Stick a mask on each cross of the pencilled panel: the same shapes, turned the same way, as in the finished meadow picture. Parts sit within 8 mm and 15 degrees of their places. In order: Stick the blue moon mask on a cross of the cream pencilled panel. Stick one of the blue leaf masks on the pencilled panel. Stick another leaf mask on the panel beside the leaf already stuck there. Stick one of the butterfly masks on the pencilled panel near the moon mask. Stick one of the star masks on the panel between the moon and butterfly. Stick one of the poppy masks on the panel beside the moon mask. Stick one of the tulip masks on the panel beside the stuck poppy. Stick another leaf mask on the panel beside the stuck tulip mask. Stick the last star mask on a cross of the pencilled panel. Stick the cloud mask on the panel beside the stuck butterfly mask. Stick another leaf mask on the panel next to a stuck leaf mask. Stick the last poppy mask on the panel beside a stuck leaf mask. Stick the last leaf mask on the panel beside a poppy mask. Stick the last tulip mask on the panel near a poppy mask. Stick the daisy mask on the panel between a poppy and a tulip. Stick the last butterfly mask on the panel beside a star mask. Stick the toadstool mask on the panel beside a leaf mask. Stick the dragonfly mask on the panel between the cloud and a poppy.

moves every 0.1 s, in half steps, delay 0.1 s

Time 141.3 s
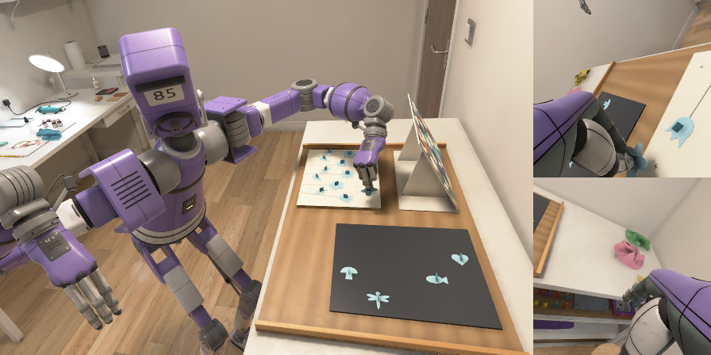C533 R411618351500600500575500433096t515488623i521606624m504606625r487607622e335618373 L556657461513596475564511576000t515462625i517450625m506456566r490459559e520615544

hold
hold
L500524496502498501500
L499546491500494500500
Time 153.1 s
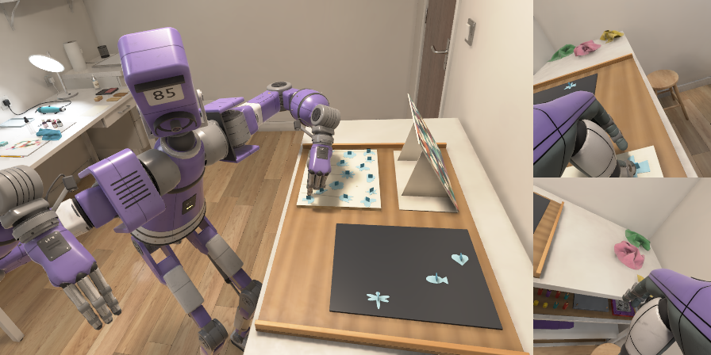C533 R411618351500600499575500433096t515488623i521606624m504606625r487607622e335618373 L516659468475597495499505600007t515469624i516438626m507455571r490459565e501619561

L568490415502454484500m500500502
L568496402503450482500
L564498398503448482500
L555500393503448482500m499501501
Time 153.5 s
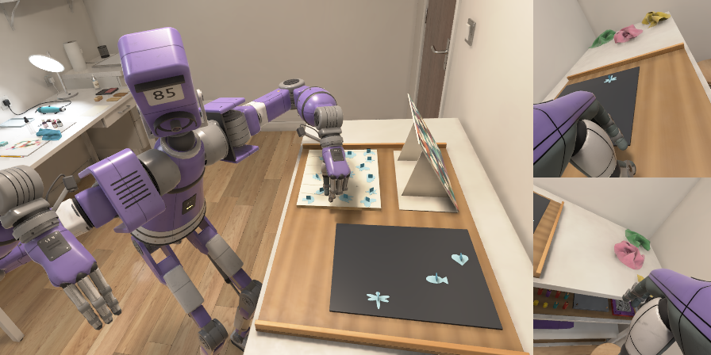C533 R411618351500600499575500433096t515488623i521606624m504606625r487607622e335618373 L530657450488599491467504594007t515469624i516438626m507456573r490459566e517615548

L548500390505448481500e590476381
L541500385507446481500e585470355
L535498385507446481500e571470337
L526500379511446483500e555472317
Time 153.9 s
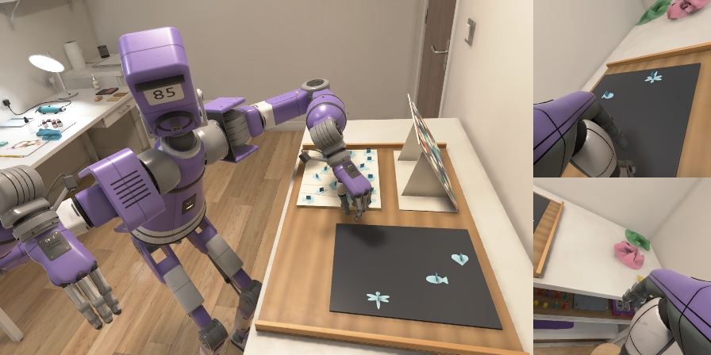C533 R411618351500600499575500433096t515488623i521606624m504606625r487607622e335618373 L539657429501600493438506579007t515469624i516438626m506456574r490459566e531611528

L518500378513446484500
L510500375514446486500
L505500373514446486500
L496502378515450489500e450490311
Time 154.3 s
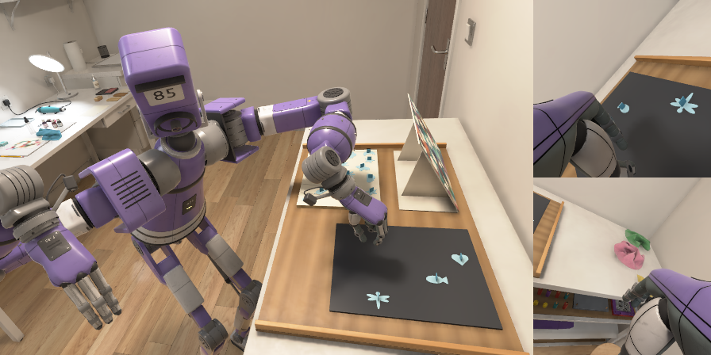C533 R411618351500600499575500433096t515488623i521606624m504606625r487607622e335618373 L544657400512599507411508545007t515469624i516438626m506456574r490459566e535606476

L490504384516454491500
L486506398514460492500
L486512419511468494500
L492508454506482496500
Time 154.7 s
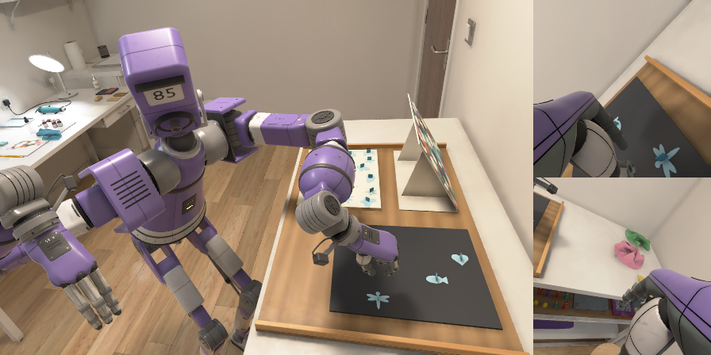C533 R411618351500600499575500433096t515488623i521606624m504606625r487607622e335618373 L542657380513597520402509518007t515469624i516438626m506456574r490459566e523606450

L496504483
L500502500
L501502503500500500500
L502502501t500499500i500503500
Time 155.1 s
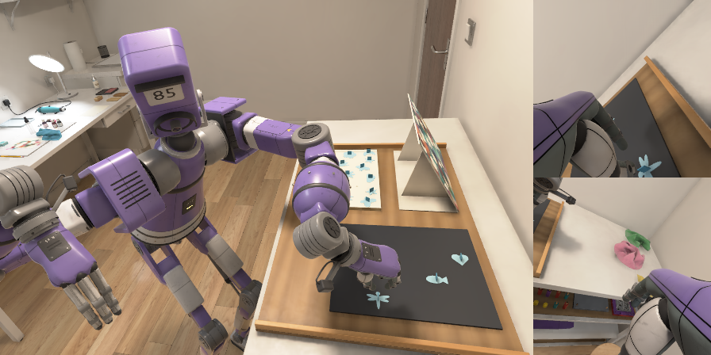C533 R411618351500600499575500433096t515488623i521606624m504606625r487607622e335618373 L541658374513596523401511511007t515469624i516438626m506456574r490459566e516608441

L500520504t500496500i500506500
L500542511i500506500
L503548514t500496500i500506499
L505540510t500496500i501506499
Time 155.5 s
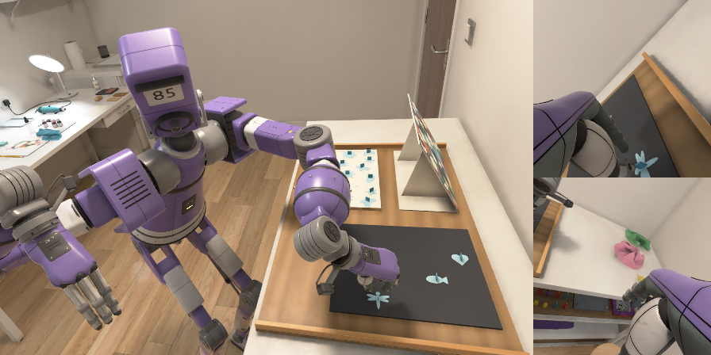C533 R411618351500600500575500433096t515488623i521606624m504606625r487607622e335618373 L541664375513596524401511511001t515466624i516443626m506457574r490459566e518612442

L502524507t500496500i501505499
L499512504t500496500i500503500
L499504502t500496500
Lt500499500
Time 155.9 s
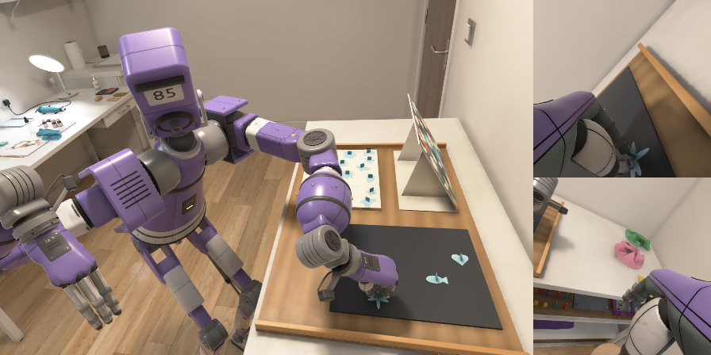C533 R411618351500600500575500433096t515488623i521606624m504606625r487607622e335618373 L542669377513596523401511511000t515462624i517448625m506457574r490459566e519614443

L502502501t501496498i501506497m501500498r500500498
Lt501495498m501500497r500500497
Lt501493498i501507498m500500497
Li501506499m500500497r500500497
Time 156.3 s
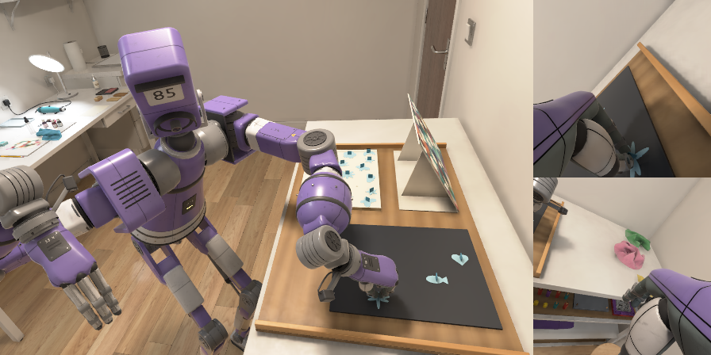C533 R411618351500600500575500433096t515488623i521606624m504606625r487607622e335618373 L542669377513596524401511511000t515462624i517449625m506457572r490459564e519614443

Lm500500497r500500497
Lm500500497
L500496500m500500497r500499497
L499488502e500486500
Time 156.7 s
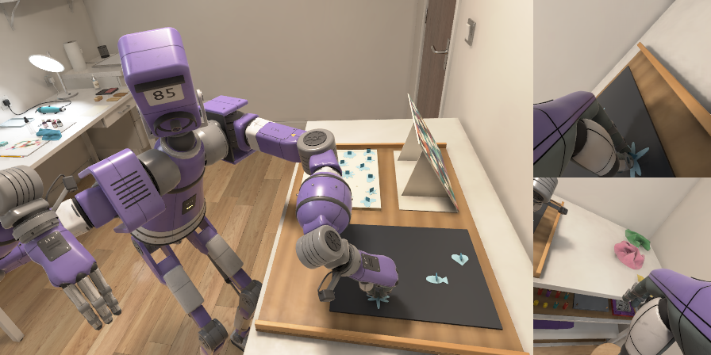C533 R411618351500600500575500433096t515488623i521606624m504606625r487607622e335618373 L542669377513596524401511510000t515461624i517450625m506456568r490459560e519614443

L497472514500508500500
L493456529500520500500m500499499
L490452552500534500500
L487454572500546500500
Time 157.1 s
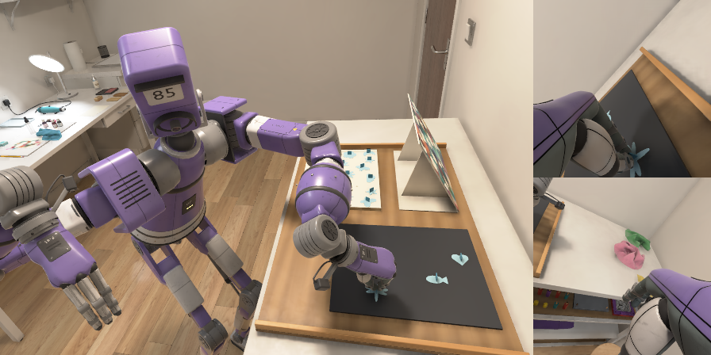C533 R411618351500600500575500433096t515488623i521606624m504606625r487607622e335618373 L541662381516596522403511521000t515461624i517450625m506456566r490458558e525607452

L484470584500552500500e556468621
L486488585501554503500e543480626
L490500584501554503500e535494630
L492504585501554503500
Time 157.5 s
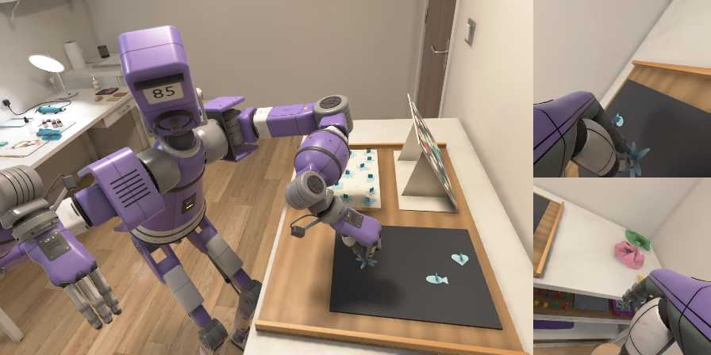C533 R411618351500600500575500433096t515488623i521606624m504606625r487607622e335617373 L538656396522596515415511552000t515461624i517450625m506456566r490458558e534603472

L494500586501556503500
L495498584500554500500
L499500585500554500500
L501502584501554503500
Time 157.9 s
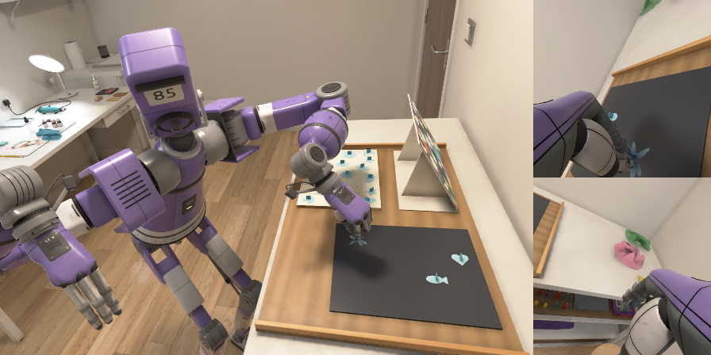C533 R411618351500600500575500433096t515488623i521606624m504606625r487607622e335618373 L537657414527596506443511581000t515461624i517450625m506456566r490458558e537605502

L505502586501556503500
L507500586501556503500
L510500584499554502500
L513500582499554502500
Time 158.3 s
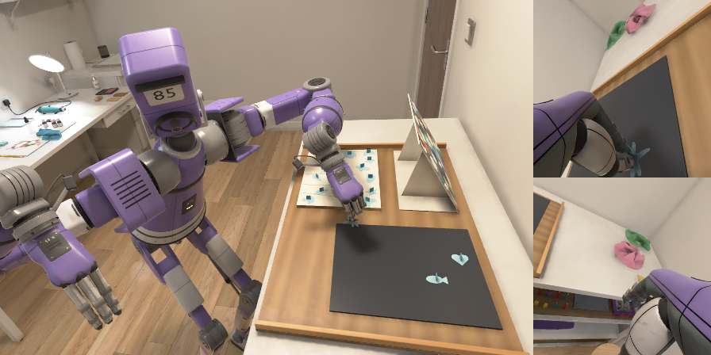C533 R411618351500600500575500433096t515488623i521606624m504606625r487607622e335618373 L538657432527596495480510597000t515461624i517450625m506456566r490458558e528611533

L516500584500554500500
L519500583502554501500
L522502582501556503500
L524502582501556503500
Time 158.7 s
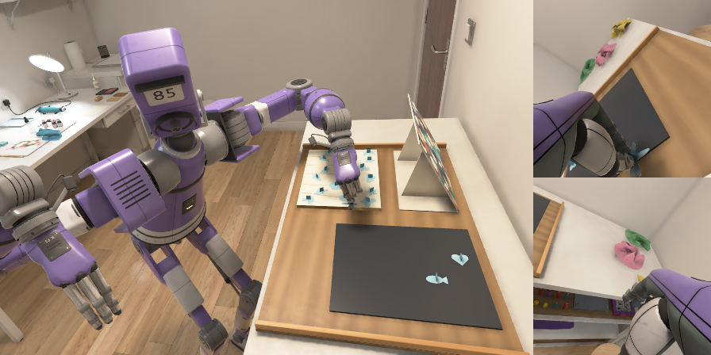C533 R411618351500600500575500433096t515488623i521606624m504606625r487607622e335618373 L541657452522596484524510597000t515461624i517450625m506456566r490458558e513616552

L524500580500556500500
L526500581502556501500
L531500581501556503500
L533500580501556503500
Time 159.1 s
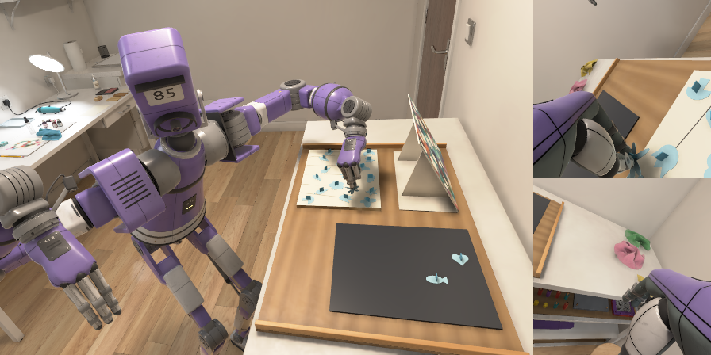C533 R411618351500600500575500433096t515488623i521606624m504606625r487607622e335618373 L547657469514596476560511579000t515461624i517450625m506456566r490458558e512617553

L529500569502550501500
L523500552504538501500
L514500531504522501500
L505500510
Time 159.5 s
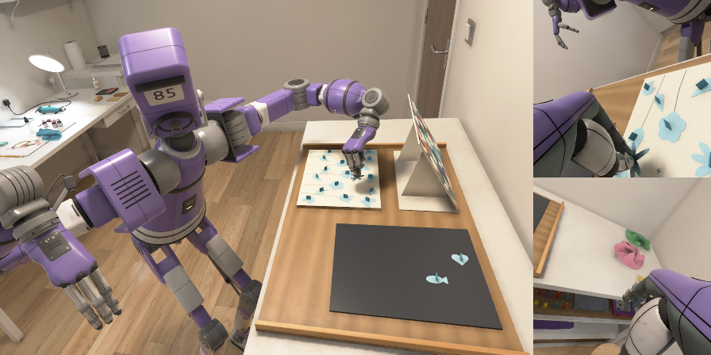C533 R411618351500600500575500433096t515488623i521606624m504606625r487607622e335618373 L552657481506596472581511558000t515461624i517450625m506456566r490458558e515616551

L501500503502502501500
hold
L500502500
L499520497503498499500
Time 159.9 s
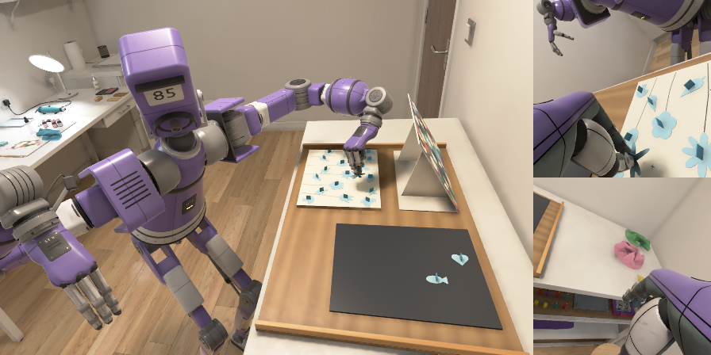C533 R411618351500600500575500433096t515488623i521606624m504606625r487607622e335618373 L552657482505596473583511555000t515461624i517450625m506456566r490458558e515616550

L498542495503494499500
L500548496
L500538500
L500526500
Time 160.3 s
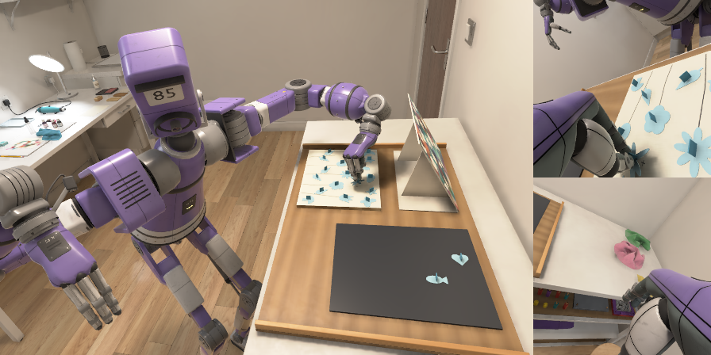C533 R411618351500600500575500433096t515488623i521606624m504606625r487607622e335618373 L552665482506596474581510557000t515461624i517450625m506456566r490458558e515616550

L500518500
L500510500
hold
hold
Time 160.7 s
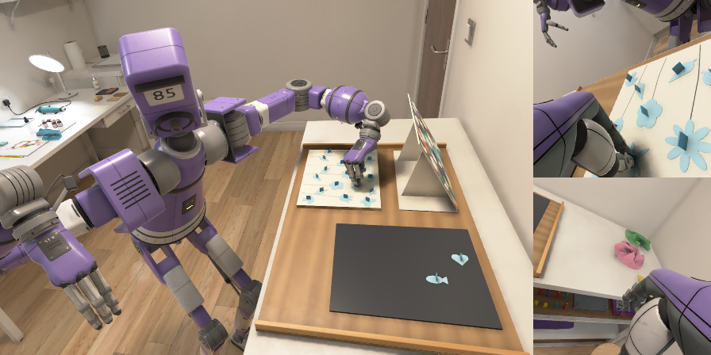C533 R411618351500600500575500433096t515488623i521606624m504606625r487607622e335618373 L552667482506596474581510557000t515462624i517450625m506456566r490458558e515616550

L500502500t501496499i501503499
L500500500t500499500i500501500
Lt500501500i500499500
Lt500501500i499498501
Lt500502499
Lt500503500i500498500
L500494500t500507500i499490500m500501503r500501502
